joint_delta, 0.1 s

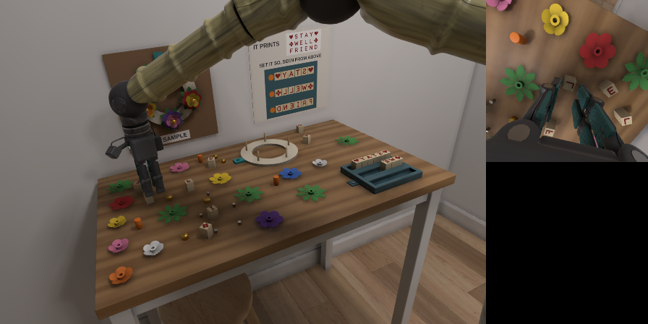R joints 114 -18 35 55 -28 -64 138, 855 259 827, -1 0 -100, 100 -6 -1, 31. Torso joints 529. Base. Camera 123 391 1235, 77 -44 -46, -53 -84 -9

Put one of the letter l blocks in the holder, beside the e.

R495498496501500507500500 B500500500
